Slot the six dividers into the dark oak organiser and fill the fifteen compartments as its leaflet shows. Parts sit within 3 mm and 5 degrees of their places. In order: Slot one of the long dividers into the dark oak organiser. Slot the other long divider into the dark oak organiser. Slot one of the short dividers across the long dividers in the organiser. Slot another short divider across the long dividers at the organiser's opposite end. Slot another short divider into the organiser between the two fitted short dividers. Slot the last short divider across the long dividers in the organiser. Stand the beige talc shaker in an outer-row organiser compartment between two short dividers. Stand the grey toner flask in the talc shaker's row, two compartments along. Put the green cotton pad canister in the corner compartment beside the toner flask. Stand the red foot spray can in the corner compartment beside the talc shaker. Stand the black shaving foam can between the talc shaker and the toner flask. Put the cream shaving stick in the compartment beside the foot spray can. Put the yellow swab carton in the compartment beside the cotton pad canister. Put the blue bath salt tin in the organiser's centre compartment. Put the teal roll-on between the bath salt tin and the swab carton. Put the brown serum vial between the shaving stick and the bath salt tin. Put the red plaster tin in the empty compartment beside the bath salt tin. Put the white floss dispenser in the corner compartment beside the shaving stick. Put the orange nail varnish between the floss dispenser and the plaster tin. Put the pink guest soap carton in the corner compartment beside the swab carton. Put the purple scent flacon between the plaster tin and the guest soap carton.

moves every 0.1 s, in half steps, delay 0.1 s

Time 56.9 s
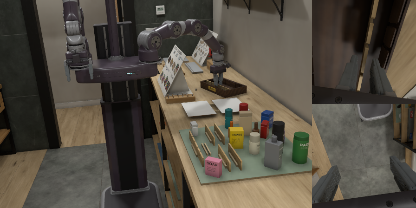C520 R405598625500600501599500511094e395493673 L593658775501600499409500459026e549555741

L489452415500530500500
L486472389500540502500
L483486373500548502500
L480490367498554500500
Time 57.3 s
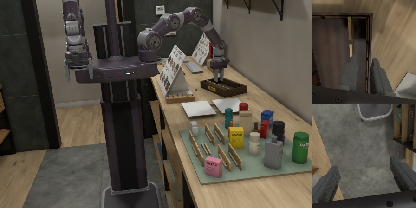C520 R405598625500600501599500511094e395493673 L591650755501600500402501482026e550540729

L478490368498556500500
L476492366498558502500
L474492367498562502500
Re500502500 L472492369498564500500e509470423
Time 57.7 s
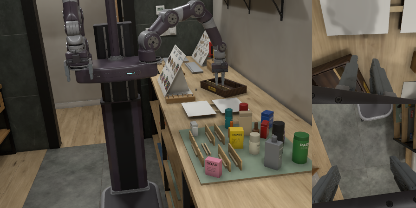C520 R405598624500600501599500511094e395493673 L587649727500600501403500523026e551532713

L470492369498566500500
L468494368498568502500
L466494370498568502500
L466492370498570500500
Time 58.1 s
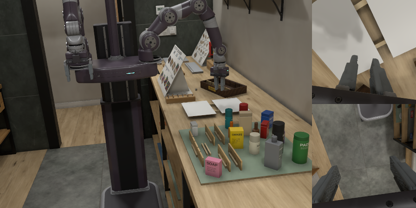C520 R405598624500600501599500511094e395493673 L581648700500600501425499566026e551527695

L464492370498570500500
L462494371498570500500
L461494371496572503500
L459494371496572503500
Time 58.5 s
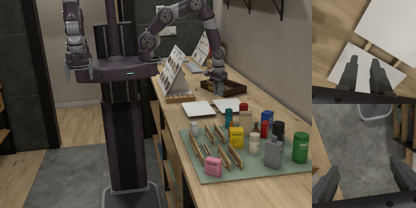C520 R405598624500600501599500511094e395493673 L574646672501600501467499594026e547525676

L457492374498570500500
L455492374498570500500
L453492374498572500500
L451494375498570502500
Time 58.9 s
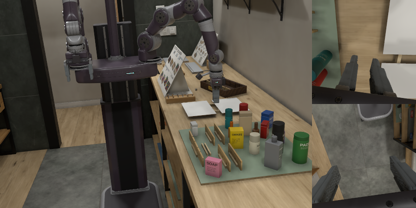C520 R405598624500600501599500511094e395493673 L566645646500600501518499598026e539525659

L451494375498568502500
L449494375496566501500
L447494375496566501500
L445492378498564500500
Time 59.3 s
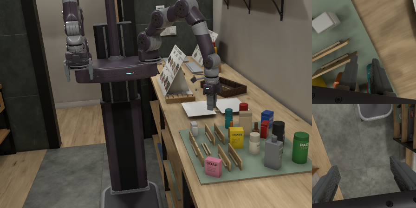C520 R405598624500600501599500511094e395493673 L556644619501600501563499578026e529529644

L444492378498562500500
L442492378498558502500
L440492381496554503500
L440494383496552501500
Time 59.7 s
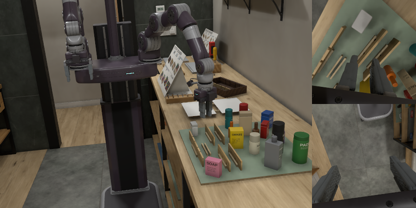C520 R405598624500600501599500511094e395493673 L544643593500600501590499544026e520535632

L444502392498546500500
L451510409498538500500
L464520437498526500500
L477526463498516500500
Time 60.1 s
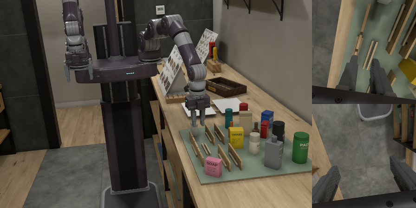C520 R405598624500600501599500511094e395493673 L534644572501600501599499515026e513547623

L489518486
hold
hold
hold
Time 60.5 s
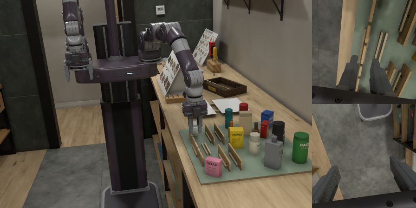C520 R405598624500600501599500511094e395493673 L532647569500600500599499510026e512550622

hold
hold
hold
L499500504
hold
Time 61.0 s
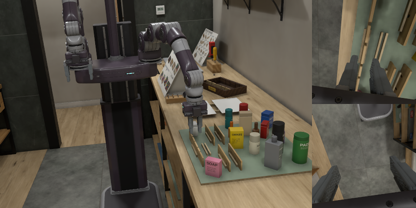C520 R405598624500600501599500511094e395493673 L532648569500600500599500510026e512550622

hold
hold
L500510502
L500522502
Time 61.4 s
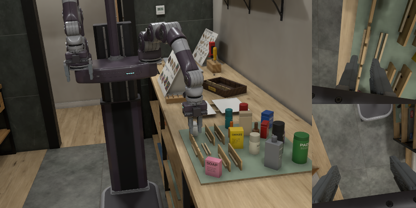C520 R405598624500600501599500511094e395493673 L532648569500600500599500510026e512551622

L500534502
L500540500
L498544502
L498540502
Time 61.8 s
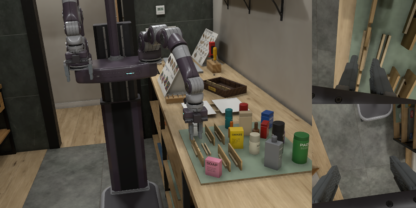C520 R405598624500600501599500511094e395493673 L532657569500600500599500510026e513558621

L498534502
L500528502498502498500
L498522502
L498514502
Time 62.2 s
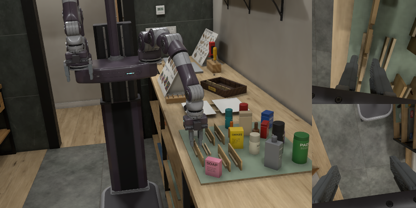C520 R405598624500600501599500511094e395493673 L532664569501600500600499509026e513563620

hold
hold
hold
hold
L500498500500500500474
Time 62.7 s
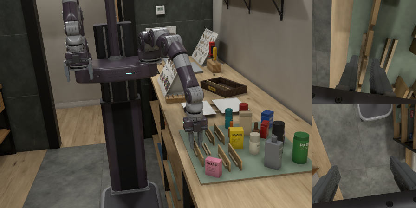C520 R405598624500600501599500511094e395493673 L532665569501600500600499509026e513564620

hold
L498498502
hold
hold
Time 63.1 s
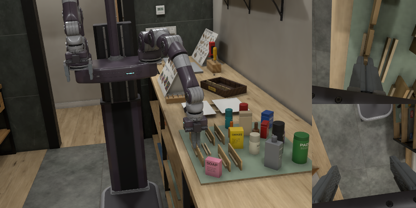C520 R405598624500600501599500511094e395493673 L532665569501600500600499509005e513564620

hold
L500472502
L501442504
L504416509
L506406521
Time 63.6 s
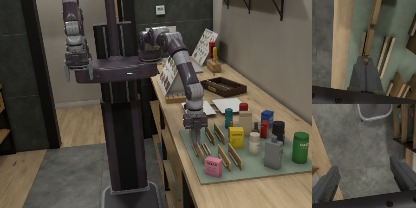C520 R405598624500600501599500511094e395493673 L532657569501600499600499509005e513555621

L510410531
L513424540
L523450559
L530474578
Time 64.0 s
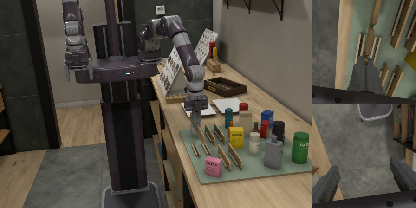C520 R405598624500600501599500511094e395493673 L535640576501600499600499509005e514538628

L535488591
L536496597
L538500599
L538502599
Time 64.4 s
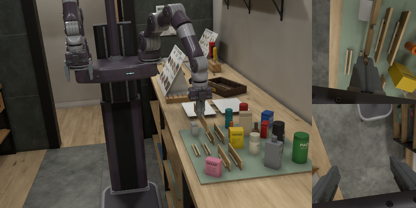C520 R405598624500600501599500511094e395493673 L542639595501600499600499509005e520529637

L536504599
L536508597
L534516589
L529524580
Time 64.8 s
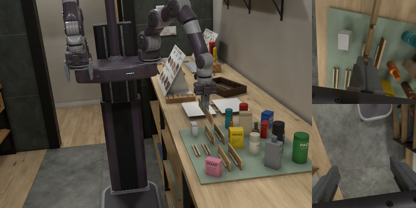C520 R405598624500600501599500511094e395493673 L550641615501600499600499509005e527525646

L520528557
L510528535
L503518516500500500500
hold
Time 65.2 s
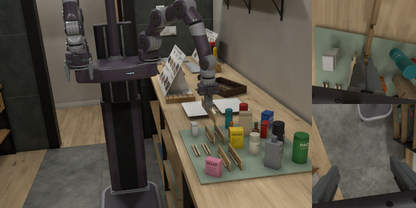C520 R405598624500600501599500511094e395493673 L554647625501600500600499509005e531528648

hold
hold
hold
B499500500
B491501499
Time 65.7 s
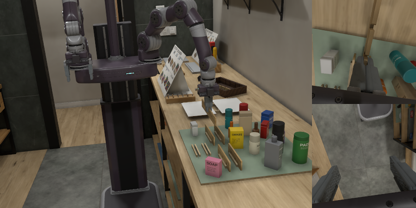C520 R405598624500600501599500511094e395493673 L555647625501600500600499509005e532528648

L498498502 B476502498
B461503498
B452504497
B451504497
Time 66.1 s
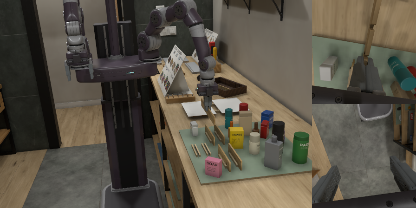C520 R404599635500600501599500510094e394493689 L554647636501600500600499509005e531528663

B457503498
B471502499
B488501499
hold
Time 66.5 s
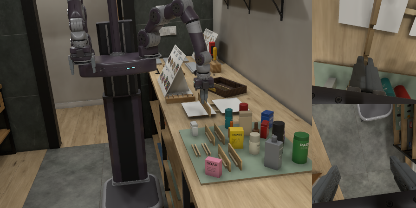C520 R404598654500600500600500510094e394493700 L553647653501600499600500508005e530528674

hold
hold
hold
hold
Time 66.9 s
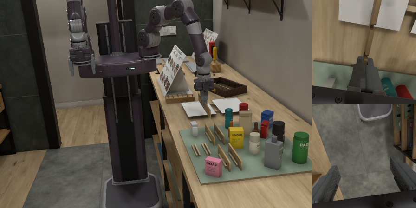C520 R404599651500600501600500510094e394493701 L553648650501600500600499508005e530528674

hold
hold
L500496500
L506482519
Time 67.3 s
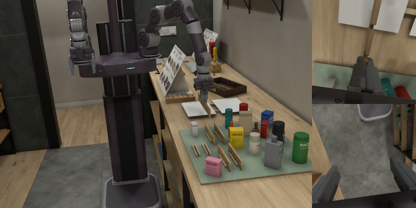C520 R404598652500600501600500510094e394493700 L553647651501600500600500508005e530528674

L512466542500498500500
L524470571500494500500
L531484590500494500500
L535494599500494500500
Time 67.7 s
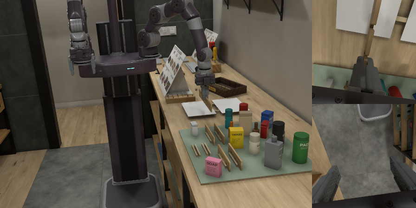C520 R403598652500600501600500510094e394493701 L557642662501600499599500510005e533523684

L537498599502492500500
L538502601502492500500
L538500601502492500500
L536500601502492500500
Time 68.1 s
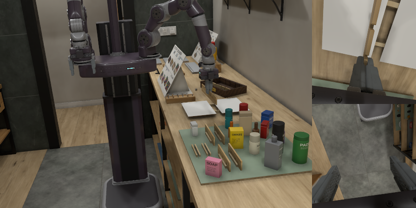C520 R404598652500600501600500510094e394493700 L565642682500600499599500515005e540522697

L536500601502492500500
L538502601502490498500
L538500601502490498500
L538500601504492499500
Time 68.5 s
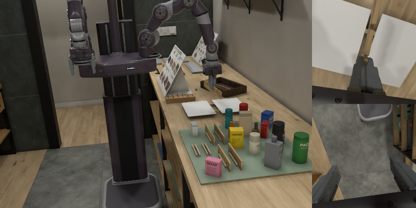C520 R404598652500600501600500510094e394493700 L573643704500600498598500522005e545523712

L538500601504492499500
L538502601502490500500
L536500601502490500500
L536500601502490500500
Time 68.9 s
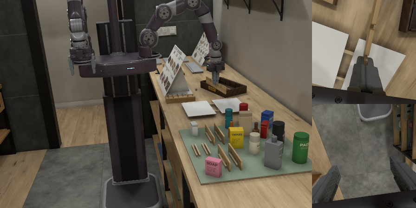C520 R404598652500600501600500510094e394493700 L582643725500600499596500528005e548525725

L538500601502490498500
L539502598502492498500
L540502600502492500500
L537502599502492500500
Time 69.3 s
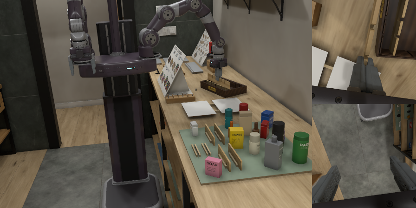C520 R404598652500600501600500510094e394493700 L590644746501600499594500534005e551531738

L538500601502492498500
L537500599502492498500
L537504599502492500500
L536514591502494500500
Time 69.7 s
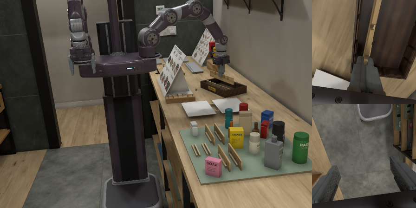C520 R404598652500600501600500510094e394493700 L598644767501600499592500540005e552540750

L530526580502494500500
L521534555
L512532530502498498500
L504518511
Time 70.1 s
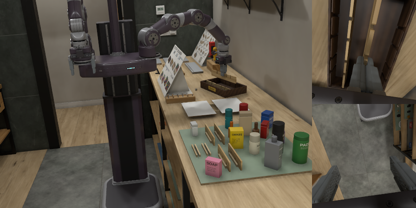C520 R404598652500600501600500510094e394493700 L604650782500600499590500543005e554552757

hold
L498500498
L498498498
hold
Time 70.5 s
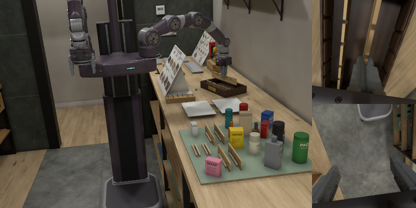C520 R403598652500600501600500510094e394493700 L604652783501600500590499543005e554553757

hold
hold
L499498496
hold
L497496496
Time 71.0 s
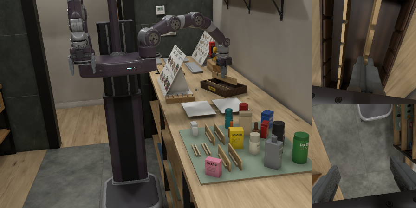C520 R404598652500600501600500510094e394493700 L604652783501600500590499543005e554553757

hold
hold
L500508498
L503518495502500502500
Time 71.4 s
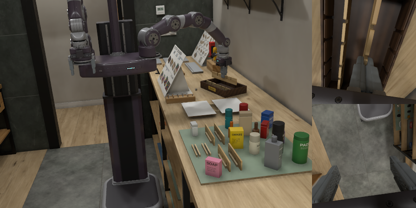C520 R403598652500600501600500510094e394493700 L604652783501600500590499543005e554553757

L501526496
L499528496
L498530498
L498530498
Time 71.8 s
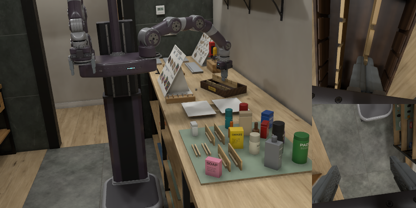C520 R404598652500600501600500510094e394493700 L605659782500600501590500543005e556559757

L498528500
L498524498
L498518498
L498512498
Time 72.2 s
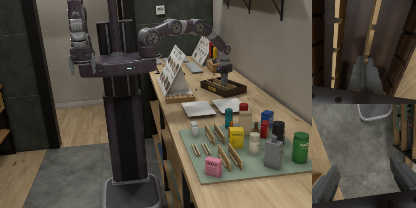C520 R404598652500600501600500510094e394493700 L605665782500600501590500543005e556564757

L498506498
hold
L498498498
hold
L498498498500500500521
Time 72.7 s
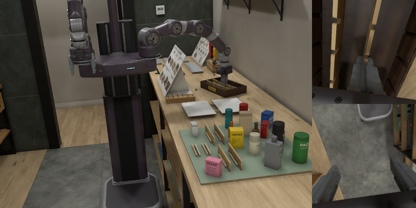C520 R404598652500600501600500510094e394493700 L605666782500600501590500543005e556565757

hold
hold
hold
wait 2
L497470494
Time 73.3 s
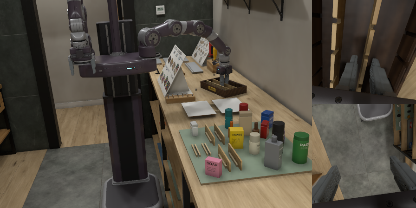C520 R404598652500600501600500510094e394493700 L605666782500600501590500543026e556565757

L496442489
L490430471
L484436448500502500500
L477452423500504500500
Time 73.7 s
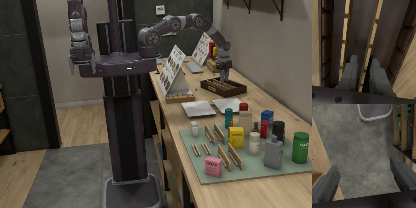C520 R403598652500600501600500510094e394493700 L603654776501600501590499543026e555551753

L471470404500506500500
L467484392
L465490391498504502500
L465492391498506502500
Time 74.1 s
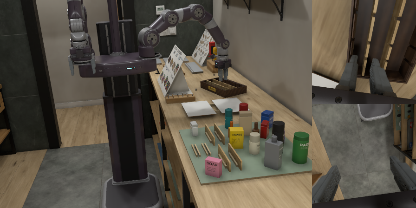C520 R404598652500600501600500510094e394493700 L597650755501600501592499540026e554539741

L467492390500508500500
L467492390500506500500
L465492391498506500500
L465492391498506500500
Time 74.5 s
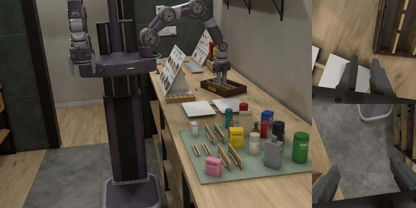C520 R404598652500600501600500510094e394493700 L590648732501600502593498535026e552532727

L467492390498508500500
L467492390498508502500
L465492391498506502500
L465492391498506500500
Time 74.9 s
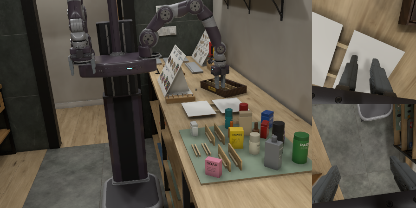C520 R404598652500600501600500510094e394493700 L583647709501600502595499531026e549529712

L465492393498508500500
L467492392498508500500
L467492390498506500500
L467492390498506500500
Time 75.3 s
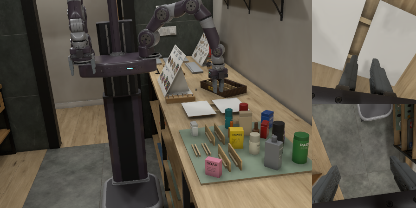C520 R404598652500600501600500510094e394493700 L577646686501600501597499526026e545528698

L465494391498508500500
L465494391498508500500
L465492393496506501500
L465492393496506501500
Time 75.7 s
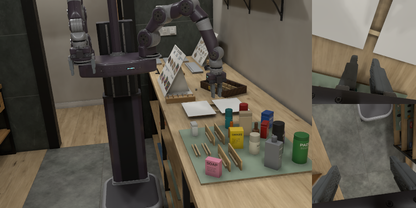C520 R404598652500600501600500510094e394493700 L570645663501600501598499521026e539529684

L467492390498508500500
L467492390498508500500
L465492391498506500500
L465492393498506500500
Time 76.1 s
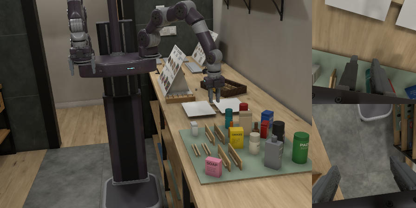C520 R404598652500600501600500510094e394493700 L563644640501600501599499516026e532533672

L465492393498506500500
L465492391496506501500
L465494393
L468500396498504498500
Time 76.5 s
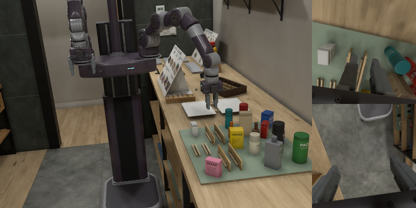C520 R404598652500600501600500510094e394493701 L556642617500600500599500513026e526541661

L470508408498504498500
L477518433498504500500
L486526460
R499498504 L492518481
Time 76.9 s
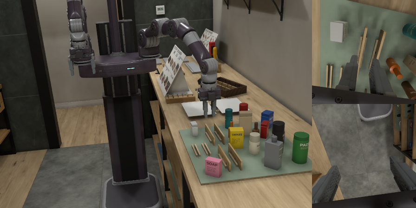C520 R403598651500600501600500510094e394493701 L552646602500600501599500510026e523552654

hold
hold
hold
hold
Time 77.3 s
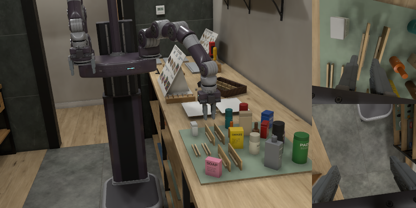C520 R404598652500600501600500510094e394493701 L552647602500600500599500510026e523553653

hold
hold
L499498504
hold
hold
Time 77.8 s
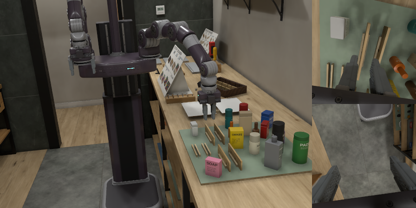C520 R404598652500600501600500510094e394493701 L552647602500600500599500510026e523553653

hold
L498510502
L499524504
L497536505500500498500
